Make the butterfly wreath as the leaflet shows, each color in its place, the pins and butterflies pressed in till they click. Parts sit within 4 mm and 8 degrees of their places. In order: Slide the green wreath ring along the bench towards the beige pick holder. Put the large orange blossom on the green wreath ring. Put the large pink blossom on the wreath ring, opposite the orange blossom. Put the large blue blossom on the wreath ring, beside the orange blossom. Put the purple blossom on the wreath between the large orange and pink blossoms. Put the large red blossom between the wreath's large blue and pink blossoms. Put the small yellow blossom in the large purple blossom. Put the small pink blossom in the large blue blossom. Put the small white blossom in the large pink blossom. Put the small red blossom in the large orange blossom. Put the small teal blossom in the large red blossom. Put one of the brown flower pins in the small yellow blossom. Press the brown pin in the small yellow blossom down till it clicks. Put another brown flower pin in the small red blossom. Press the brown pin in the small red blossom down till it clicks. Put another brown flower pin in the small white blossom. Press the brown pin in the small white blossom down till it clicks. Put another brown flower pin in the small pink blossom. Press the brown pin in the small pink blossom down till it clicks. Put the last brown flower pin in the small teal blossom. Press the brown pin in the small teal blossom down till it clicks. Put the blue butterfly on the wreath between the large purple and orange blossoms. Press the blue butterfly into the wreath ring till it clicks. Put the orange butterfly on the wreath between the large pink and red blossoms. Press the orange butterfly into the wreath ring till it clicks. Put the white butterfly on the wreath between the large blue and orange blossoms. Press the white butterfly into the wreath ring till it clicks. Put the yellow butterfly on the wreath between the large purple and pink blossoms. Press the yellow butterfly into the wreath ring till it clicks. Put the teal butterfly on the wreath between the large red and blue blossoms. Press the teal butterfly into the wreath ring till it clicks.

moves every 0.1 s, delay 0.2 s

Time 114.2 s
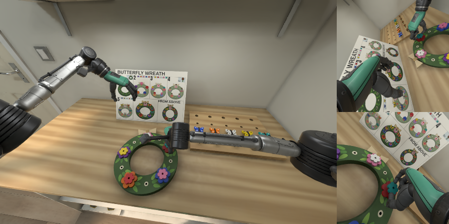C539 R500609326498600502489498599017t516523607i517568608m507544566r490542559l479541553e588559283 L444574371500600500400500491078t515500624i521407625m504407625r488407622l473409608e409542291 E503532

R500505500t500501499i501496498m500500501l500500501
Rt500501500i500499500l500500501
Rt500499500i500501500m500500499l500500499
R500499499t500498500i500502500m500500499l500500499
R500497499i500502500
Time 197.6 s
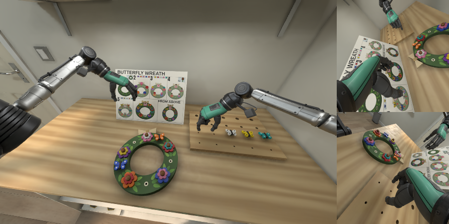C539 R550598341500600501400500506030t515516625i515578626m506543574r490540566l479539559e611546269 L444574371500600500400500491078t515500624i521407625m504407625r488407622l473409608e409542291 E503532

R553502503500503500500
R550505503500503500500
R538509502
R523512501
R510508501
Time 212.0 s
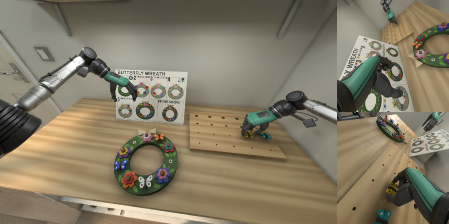C539 R599608341501600500401501512018t515524624i515570625m507544570r490540562l479539556e617547261 L444575371500600500400500491078t515500624i521407625m504407625r488407622l473409608e409542291 E503532

R500492499
R500487499m500500497r500501498l500501498
R499482500
R493477500
R484474499m500501498r499501499l500501499
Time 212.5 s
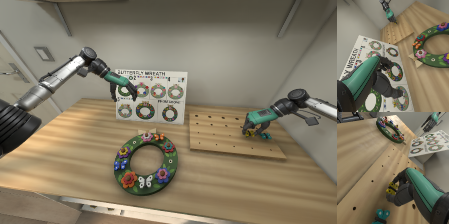C539 R599604341501600500401501512018t515524624i515570625m507544565r491540558l479540553e617546260 L444575371500600500400500491078t515500624i521407625m504407625r488407622l473409608e409542291 E503532

R469478498500499500500
R456485497500498500500e501494500
R449492497500497501500r500501499l500501499e499496503
R448498497500497501500
R448500497501497500500
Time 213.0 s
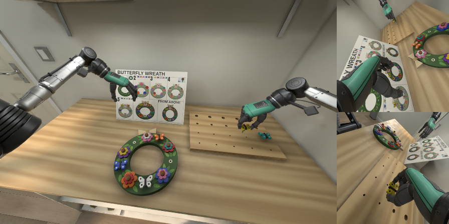C539 R583593340501600500400501510018t515524624i515570625m507545563r490541557l479541552e618543260 L444574371500600500400500491078t515500624i521407625m504407625r488407622l473409608e409542291 E503532

R448499497501498500500i503484496r500502499
R448499496501497500500
R447500496501497501500e489501515
R448500497501497501500e487500517
R448499497501497500500e484501519
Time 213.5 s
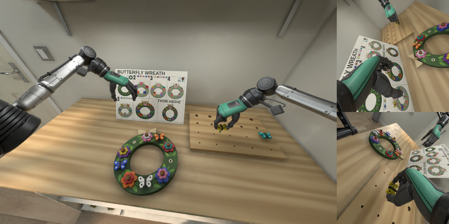C539 R555593338501600502400501504018t515524624i516570625m507545563r490543556l478542551e613544266 L444574370500600500400500491078t515500624i521407625m504407625r488407622l473409608e409542291 E503532

R448500496501496500500e482502520
R448499497501496501500e480501521
R448499497501497501500
R448499497501497500500
R448499496501497500500
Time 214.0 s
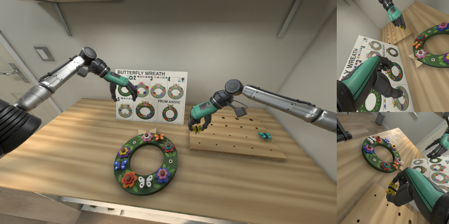C539 R526593337501600503400501498018t515524624i516570625m507545563r490543556l478542551e603545277 L444574371500600500400500491078t515500624i521407625m504407625r488407622l473409608e409542291 E503532

R448499496501497500500e470499520
R448499497501497501500e468498520
R448499497501497501500e466499518
R449500496501497500500e463500517
R448499497502497500500e460499515
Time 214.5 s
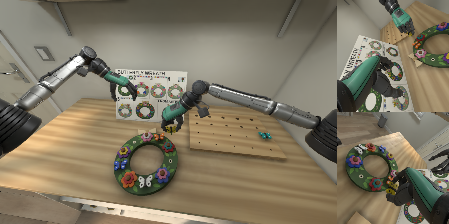C539 R500593335500600504400501492018t515524624i516570625m507545563r490543556l478542551e589545287 L444574371500600500400500491078t515500624i521407625m504407625r488407622l473409608e409542291 E503532

R448500496e459500512
R449501496501498501500e458500510
R451507497e457502507
R455514498e459506503
R470518498e472508500
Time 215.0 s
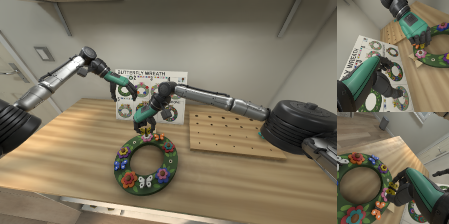C539 R469593333500600506401501487018t515524624i516570625m507545563r490543556l478542551e562545295 L444574371500600500400500491078t515500624i521407625m504407625r488407622l473409608e409542291 E503532

R486520499
R497513500
hold
hold
hold
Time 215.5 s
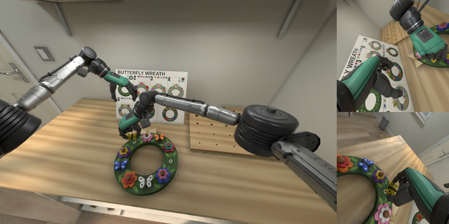C539 R458602333500600506401501487018t515524624i516570625m507545563r490543556l478542551e554548295 L444574371500600500400500491078t515500624i521407625m504407625r488407622l473409608e409542291 E503532

hold
R500503499502500501500
R501506499503501502500
R501507499
R500507499t502515497i501485496
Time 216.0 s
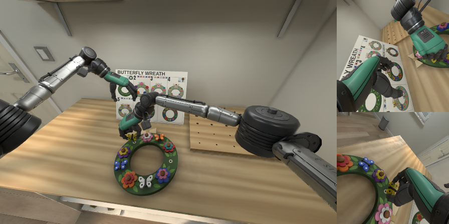C539 R458603333499600508401500487018t515524624i516570625m507545563r490543556l478542551e554549295 L444574371500600500400500491078t515500624i521407625m504407625r488407622l473409608e409542291 E503532

R500509500
R500510500t502511498i501488498
R500507500t500504499i501496499
Rt499500500i501501500
R500499500t499499500i501501500
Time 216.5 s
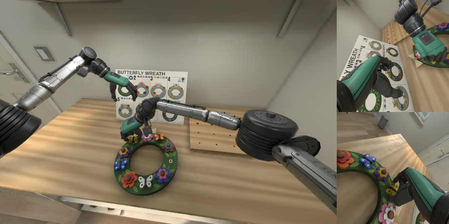C539 R458608333498600509401499488019t516524624i515570625m507545563r490543556l478542551e555552294 L444574371500600500400500491078t515500624i521407625m504407625r488407622l473409608e409542291 E503532

Rt499498500i500502500
Rt500498500i500502500
Rt500498500i500503500
Rt500498500i500501500m500500501r500499501l500500501
Rt500498500m500499505r500498504l500499504
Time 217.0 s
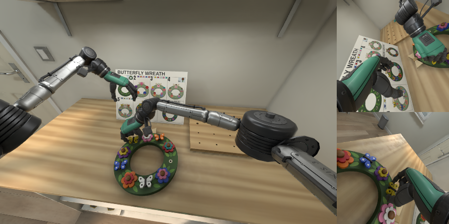C539 R458607333498600509401499488023t515521624i516574625m507545563r490543556l478542551e555552294 L444574371500600500400500491078t515500624i521407625m504407625r488407622l473409608e409542291 E503532

Rm500498507r500499503l500499503
Ri499500500m500498508r500498506l501498505
Rm500500506r500499504l500499503
Rr500500504l500500503
R500498499m500501502r500500503l500500502
R500492499
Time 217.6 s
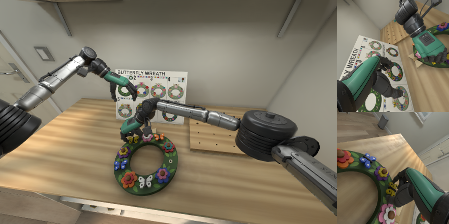C539 R458607333498600509401499488024t515519624i515574625m507543572r490541562l478540556e555552294 L444574371500600500400500491078t515500624i521407625m504407625r488407622l473409608e409542291 E503532

R500486500t500503500i500497500r500499503l501499502
R500489501498500500500t500505500i500495500
R500495501497500500500t500505500i500495500
R499499501497499499500t500504500i500495500
R500500502496499499500t500504500i500495500
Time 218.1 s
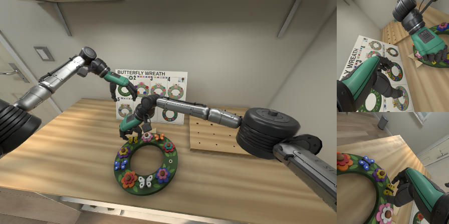C539 R458603333498600507401499488020t515522624i515571625m507544574r490540566l479539559e555550294 L444574371500600500400500491078t515500624i521407625m504407625r488407622l473409608e409542291 E503532

R500499502496500499500t500504500i500495500
R500500501497500499500t500502500i500498500
R500504501t501510497i502489497m500500499r500500499l500500499
R500509500t500502500i500499500m499500501l500500501
R500512500t500507498i501492498m499500500l500500499
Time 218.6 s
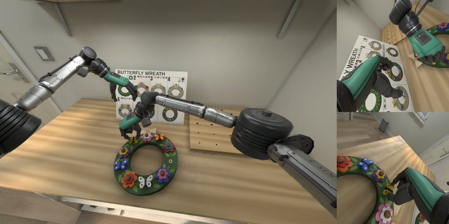C539 R458603334500600501401500487012t515527624i515565626m507544574r490540566l479539559e551551294 L444574371500600500400500491078t515500624i521407625m504407625r488407622l473409608e409542291 E503532

R500515500t501515496i502486496m500500497r500500497l500501498
R500518500t502520493i503482493l501500497e497504500
R500518500499499499500t501517495i502486495r500500497l501501497
R499512500t501511497i500496498m500500497r500500497
R499506500t501507499i500501500m500500497l500500498
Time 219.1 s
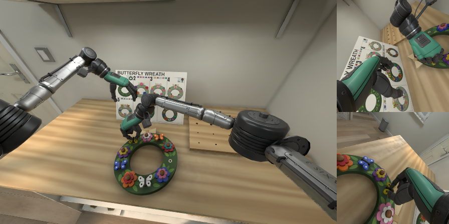C539 R457605335499600502401500487001t515533623i517553622m506544571r490540563l479539557e550551295 L443574371499600501400499491078t515500624i521407625m504407625r488407622l473409608e408542292 E503532

R499499500t501503500i500503501m500500497r500500497l500500498
R499493500t500501500i499505502m500500497l500500498
R499492499t500499500i499506502m500500497r499501498l500501498
Rt499495501i498509502m500500506r499500506l500499505
hold
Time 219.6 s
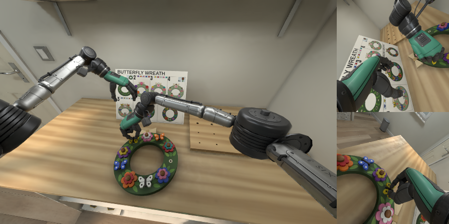C539 R458603334500600501401500486001t516535623i517556624m507544567r491540559l479540554e551549294 L444574370500600500400500491078t515500624i521407625m504407625r488407622l473409608e409542291 E503532

hold
R500487501t500498501r500500502
R500474500m500500502l500500501
R500469500
R501472499
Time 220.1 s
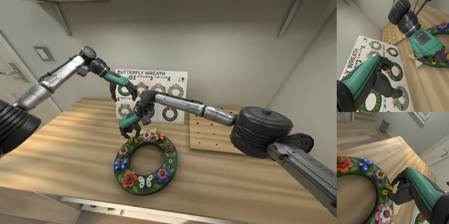C539 R458601334500600500401500486009t515530624i515564625m507544573r490540565l479539559e551549294 L444574371500600500400500491078t515500624i521407625m504407625r488407622l473409608e409542291 E503532

R500482499
R500493500
hold
hold
B499500500
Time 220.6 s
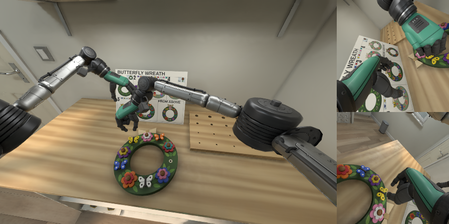C539 R458589334500600501401500487010t515529625i515564625m507544574r490540566l478539559e552544295 L444574371500600500400500491078t515500624i521407625m504407625r488407622l473409608e409542291 E503532

B490500500
B475500500
B461500500
B453500500
B454500500
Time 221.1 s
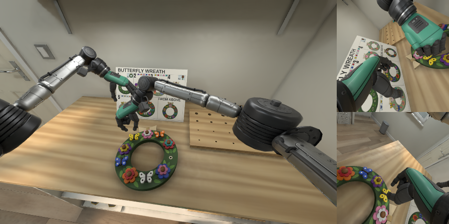C539 R458590333500600500401500487010t515529625i515564625m507544574r490540566l478539559e552544293 L444575370500600499400499491078t515500624i521407625m504407625r488407622l473409608e409542289 E503532

B463499500
B480499500
hold
hold
hold
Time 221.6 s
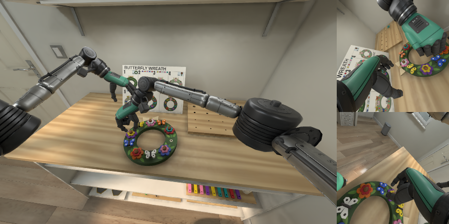C539 R458589334500600501401500487010t515529625i515564625m507544574r490540566l478539559e552544297 L444574371500600501400500491078t515500624i521407625m504407625r488407622l473409608e409542293 E503531

hold
hold
hold
hold
hold
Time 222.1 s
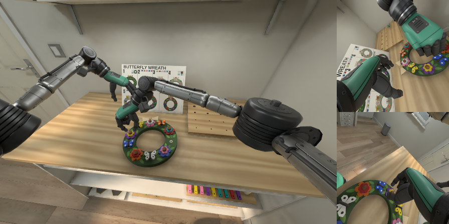C539 R458589334500600501401500487010t515529625i515564625m507544574r490540566l478539559e552544296 L444574371500600501400500491078t515500624i521407625m504407625r488407622l473409608e409542292 E503531

hold
hold
R509495500500501500500t500494500i500506500
R520492503500504500500t500489500i500511500
R535493507500511500500t500488500i500512500
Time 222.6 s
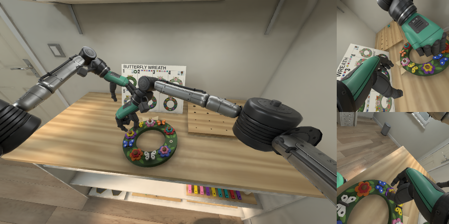C539 R459589334500600501401500487011t515528625i515565625m507544574r490540566l478539559e553544295 L444574371500600500400500491078t515500624i521407625m504407625r488407622l473409608e409542291 E503532

R547496509500518500500
R554498509500523500500i500504500e557493490
R554499509499526500500e554489486
R553499510499529500500
R553500510499532499500
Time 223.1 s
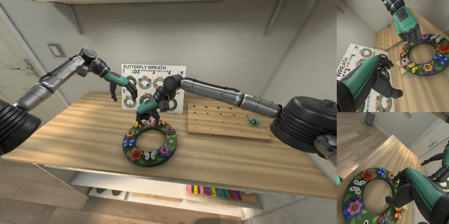C539 R484587338499600501402499522029t515516625i515577625m507544574r490540566l478539559e579541291 L444574371500600500400500491078t515500624i521407625m504407625r488407622l473409608e409542291 E503532

R554500510499535499500
R554500510500537499500
R553500509500538500500
R552499509499538500500e524493481
R551500509499538499500e520493483
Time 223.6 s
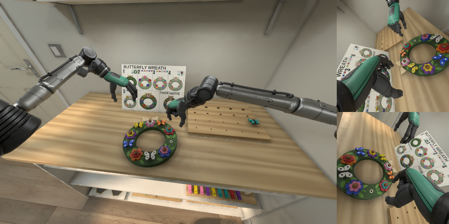C539 R510587343500600501431499572029t515516625i515578625m507544574r490540566l478539559e598537282 L444575371500600500400500491078t515500624i521407625m504407625r488407622l473409608e409542291 E503532

R550500510500539499500e514496487
R549500510500539499500e510498490
R549499510499539500500e506498493
R550500509499539500500e503499496
R550500509500539499500e502499498
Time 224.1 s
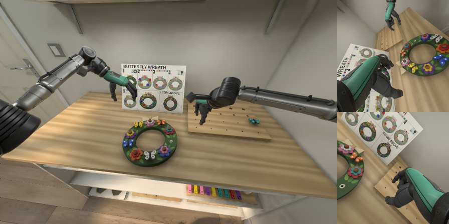C539 R541586349499600501504499600029t515516625i515578625m507544574r490540566l478539559e609535272 L444574371500600500400500491078t515500624i521407625m504407625r488407622l473409608e409542291 E503532

R550501509500539499500e499500501
R551500510499539499500e497500503
R552500510499539499500e495500505
R553500510499538499500e494500507
R553500510499537499500e494501507
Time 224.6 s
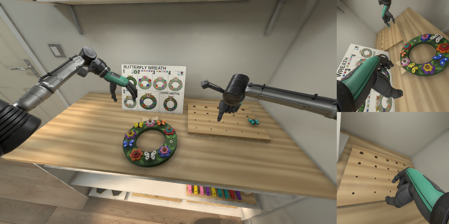C539 R569587354499600502569499572029t515516625i515578625m507544574r490540566l478539559e610535272 L444575371500600500400500491078t515500624i521407625m504407625r488407622l473409608e409542291 E503532

R553500510500535499500e493502508
R552500510500532499500e492501508
R553501509500530500500e490501511
R552503509500527500500e489502511
R551507509500523499500e487504512
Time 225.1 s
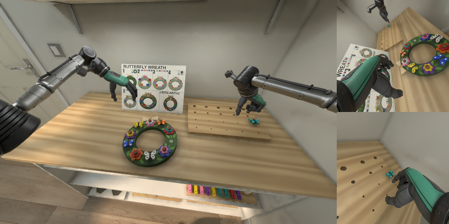C539 R598586359500600502599499516029t515516625i515578625m507544574r490540566l478539559e606535275 L444574371500600500400500491078t515500624i521407625m504407625r488407622l473409608e409542291 E503532

R545518509500517499500
R536530507500510500500
R521532504500504500500
R508526501
R501515500
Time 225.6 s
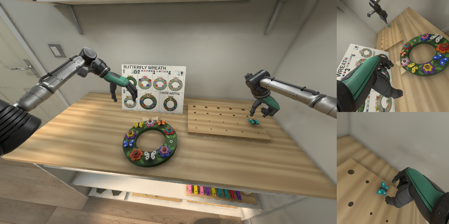C539 R620597363501600502599500488029t515516625i515578625m507544574r490540566l478539559e600540280 L444575371499600500400500491078t515500624i521407625m504407625r488407622l473409608e409542291 E503532

hold
hold
hold
hold
R498508500
R497515499t500504500i500498500
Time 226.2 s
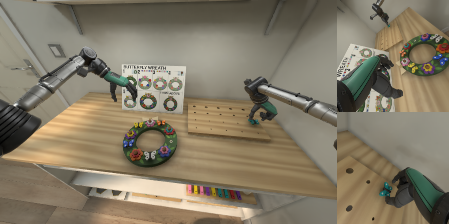C539 R620601364501600502599499489029t515516625i515578625m507544574r490540566l478539559e599542281 L444574371500600500400500491078t515500624i521407625m504407625r488407622l473409608e409542291 E503532

R498514499t500507500i500496500
R500508500i500496500
R500503500t500505500i500495500
Rt500504500i500496500
Rt500504500i500496500
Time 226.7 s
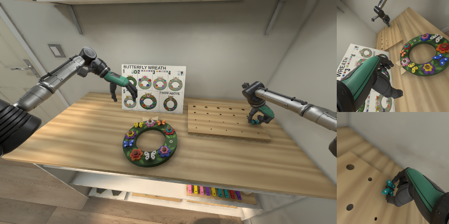C539 R620607363501600502599499489021t515522625i515574625m507544574r490540566l478539559e598545281 L444574371500600500400500491078t515500624i521407625m504407625r488407622l473409608e409542291 E503532

Rt500504499
Rt501509497i501491498m500500497r500501498l501501498
Rt501515496i502485497r500500497
Ri502485496m500500497l501501497
Rt501515497i502484497m500500497r500500497
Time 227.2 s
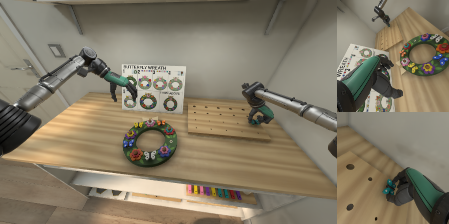C539 R620607363501600502599499489018t515525624i515572625m507544573r490540565l479539559e598545281 L444574371500600500400500491078t515500624i521407625m504407625r488407622l473409608e409542291 E503532

Rm500500497r500500497l501500498
Rm500500497l500500498
R500499500m500500497r500500497l500500498
R500496500
R500492500m500500497r500501497l500501498
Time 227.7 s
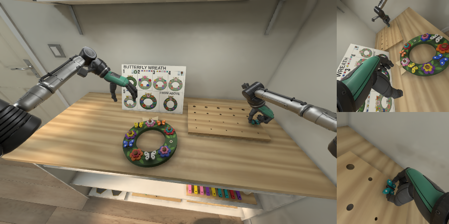C539 R620607363501600502599499489017t515525624i515571625m507544569r490540561l479540555e598545281 L444574371500600500400500491078t515500624i521407625m504407625r488407622l473409608e409542291 E503532

R500487500
R498483499m500500497r500501498l500501498
R488481497e505489498
R475482493
R461487490500498500500m500501499r500501499l500501499
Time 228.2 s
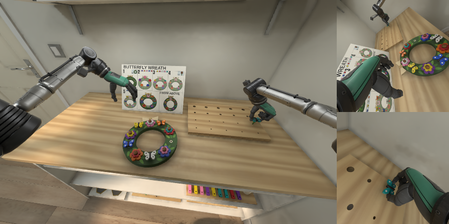C539 R619601363501600502599499489017t515525624i515571626m507544564r490541557l478541552e600541280 L444574371500600500400500491078t515500624i521407625m504407625r488407622l473409608e409542291 E503532

R451492488500497500500
R447497486500497500500
R445500486500497501500r499501499e495500504
R445500486500496501500e492499507
R445499487500496500500e490501507
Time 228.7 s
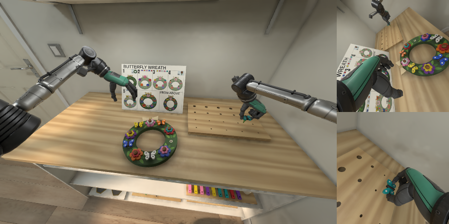C539 R595596357501600503600499493018t515525624i515571626m507545563r490542556l478542551e601540279 L444574371500600500400500491078t515500624i521407625m504407625r488407622l473409608e409542291 E503532

R445500486500496500500e487502509
R445500486501496501500e484493512
R446500487501495501500e480484514
R446500487500495500500e477479514
R446499486500496500500e472480515
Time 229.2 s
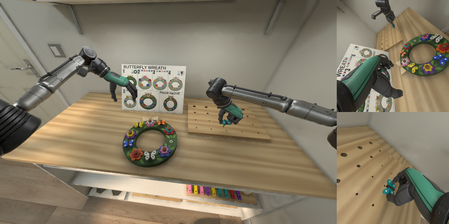C539 R568596351501600505600499500018t515525624i515571626m507545563r489542556l478542551e596539283 L444574371500600500400500491078t515500624i521407625m504407625r488407622l473409608e409542291 E503532

R446500486501496500500e469482514
R446499487501496501500e466483513
R446499486500496501500e461483512
R446500486500497500500e461492510
R447499487500497500500e462500508
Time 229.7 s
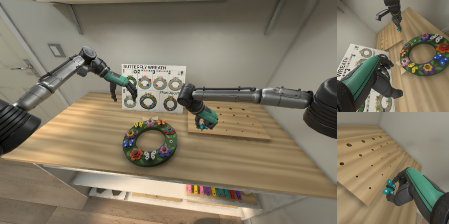C539 R538596343500600507600499508018t515525624i515571626m507545563r489542556l478542551e580529291 L444574371500600500400500491078t515500624i521407625m504407625r488407622l473409608e409542291 E503532

R447502486500497501500e461506507
R450504487e462506504
R462509490
R477512494
R490509497
